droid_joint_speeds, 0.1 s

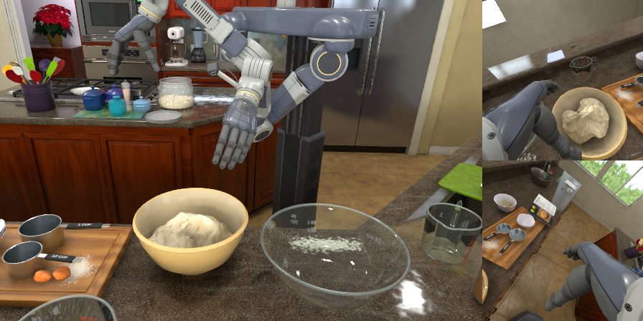R joints -56 92 49 80 -91 -99 21, 530 -98 1329, 0 14 -99, 71 -70 -10, 96, tips 15 -12 123, 21 106 124, 4 106 125, -13 107 122, -28 104 102. L joints -56 46 59 120 -45 -83 20, 508 214 1174, 38 -16 -91, -66 -74 -14, 96, tips 15 24 116, 21 -119 116, 4 -119 118, -13 -119 114, -28 -113 96. Torso joints 729. Camera 982 764 1479, -65 -65 -40, -71 70 2

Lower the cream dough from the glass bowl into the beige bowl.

done
